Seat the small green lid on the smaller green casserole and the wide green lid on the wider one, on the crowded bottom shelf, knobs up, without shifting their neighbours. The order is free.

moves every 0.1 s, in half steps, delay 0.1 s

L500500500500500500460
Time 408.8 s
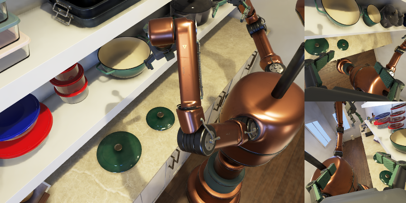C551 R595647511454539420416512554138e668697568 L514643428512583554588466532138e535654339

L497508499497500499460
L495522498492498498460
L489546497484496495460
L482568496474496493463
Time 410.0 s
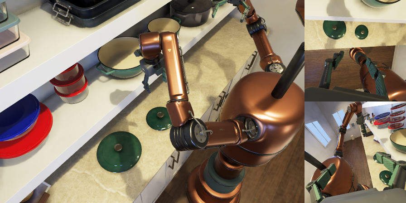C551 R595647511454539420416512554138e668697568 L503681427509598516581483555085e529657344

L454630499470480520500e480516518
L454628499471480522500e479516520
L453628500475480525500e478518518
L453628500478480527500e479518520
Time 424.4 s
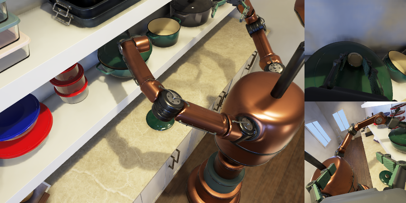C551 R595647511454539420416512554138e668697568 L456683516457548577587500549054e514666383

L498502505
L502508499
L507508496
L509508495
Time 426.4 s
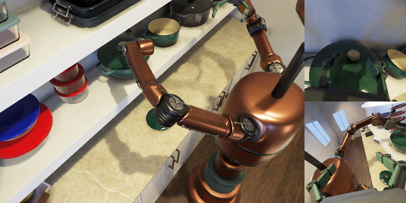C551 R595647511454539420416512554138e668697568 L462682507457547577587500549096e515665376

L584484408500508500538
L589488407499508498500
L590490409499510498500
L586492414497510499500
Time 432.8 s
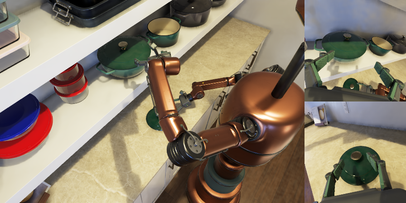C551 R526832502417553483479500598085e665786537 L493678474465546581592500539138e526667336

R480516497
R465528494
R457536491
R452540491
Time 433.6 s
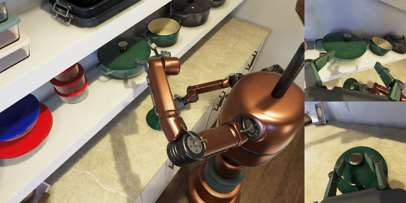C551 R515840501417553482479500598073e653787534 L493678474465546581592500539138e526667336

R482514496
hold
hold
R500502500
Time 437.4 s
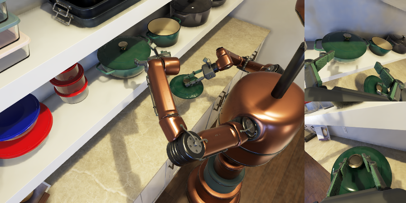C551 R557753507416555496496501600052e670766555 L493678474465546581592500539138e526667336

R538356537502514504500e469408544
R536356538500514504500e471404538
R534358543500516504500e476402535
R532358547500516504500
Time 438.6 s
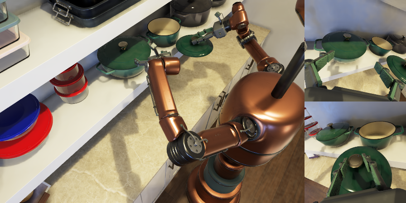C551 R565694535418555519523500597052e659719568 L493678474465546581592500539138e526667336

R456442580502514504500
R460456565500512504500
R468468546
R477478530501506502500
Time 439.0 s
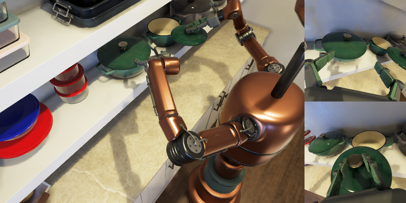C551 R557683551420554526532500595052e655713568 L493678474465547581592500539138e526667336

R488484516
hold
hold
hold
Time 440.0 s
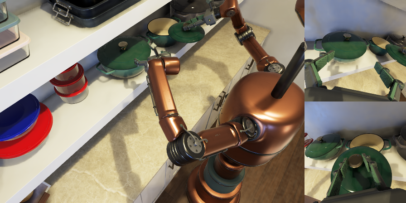C551 R553682555421554529534500594052e654712567 L493678474465547581592500539138e526667336

R438496558501508502500
R420496576499510503500
R412498585501510502500e450492486
R411498588501512502500e443492483
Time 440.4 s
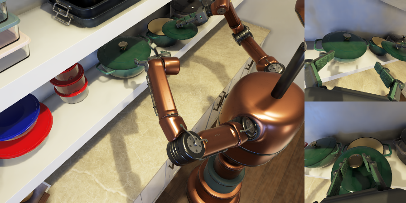C551 R542683566422554532538500592052e649711566 L493678474465547581592500539138e526667336

R417496583501512502500
R427496571501510502500
R439494560501508502500
R450494547501506502500
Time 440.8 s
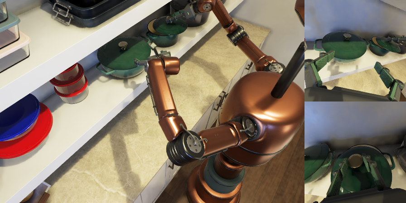C551 R527684580424554537544500590052e640710563 L493678474465547581592500539138e526667336

R463492538501506502500
R473496526501504502500
R482502517501504502500
R490508507
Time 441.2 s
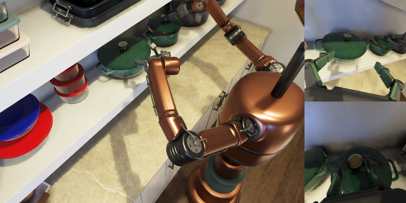C551 R520685588426554539547500588052e634707561 L493678474465547581592500539138e526667336

R498512501
R501516497
R503514496
R504514495
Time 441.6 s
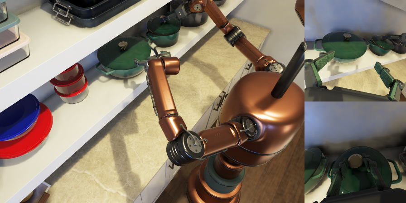C551 R518688589426554540547500588052e634709561 L493678474465547581592500539138e526667336

R504512495
hold
R505500497
hold
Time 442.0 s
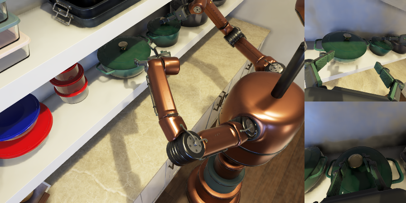C551 R518691588426554540547500588052e635711561 L493678474465547581592500539138e526667336

hold
R502502499498500501533
hold
R502500499
R504500498499500498500
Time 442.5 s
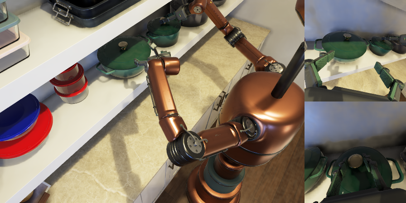C551 R518691588425554540547500588054e635711561 L493678474465547581592500539138e526667336

R509490495
R521480489
R539466479
R557458470500500500540e525492509
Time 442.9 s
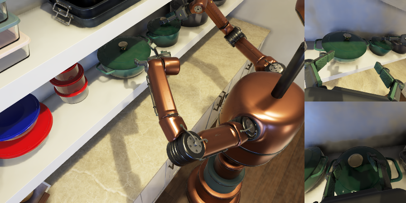C551 R520690588426554539547500588085e635710561 L493678474465547581592500539138e526667336

R575458458500500500540
R589466446500500500540
R599476438500498500540
R606486435500498500540
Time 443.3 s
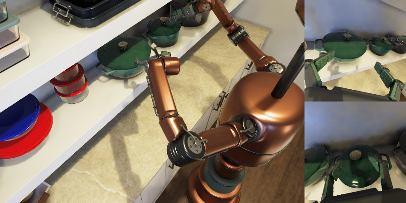C551 R531683581425554540547500588096e641709564 L493678474465546581592500539138e526667336

R608492434499498498534
R608492434e558506515
R603494434499498498500e554502512 Le500498500
R596494438
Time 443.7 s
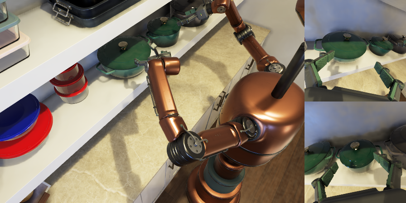C551 R549680570425553539547500589131e652710567 L493678474465546581592500539138e526667336

R583498447e557488508
R570496456e560476507
R553498467e552474504
R538498478e535482502
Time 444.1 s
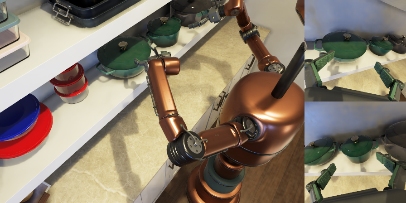C551 R563679561424553539546500589138e662708568 L493678474465546581592500539138e526667336

Re516490500
hold
R501500497
hold
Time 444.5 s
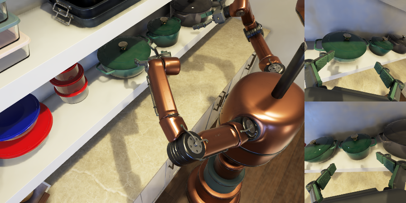C551 R568679558425553539546500589138e666706569 L493678474465546581592500539138e526667336

R502500499
hold
hold
hold
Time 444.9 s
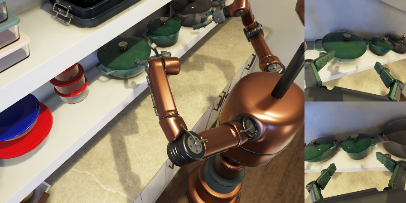C551 R568679558425554539546500589138e666706569 L493678474465546581592500539138e526667336

hold
hold
hold
hold
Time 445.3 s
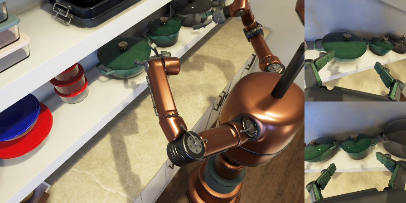C551 R568679558425554539546500589138e666706569 L493678474465546581592500539138e526667336

hold
hold
hold
hold
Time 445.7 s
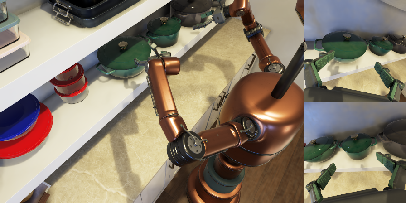C551 R568679558425554539546500589138e666706569 L493678474465546581592500539138e526667336

done
